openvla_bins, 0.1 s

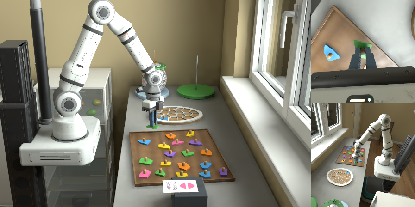R -11 91 1871, 0 94 35, 58 -29 76, 11. Camera 809, 0 -94 -35

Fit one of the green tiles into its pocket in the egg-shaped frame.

133 120 138 128 103 118 0
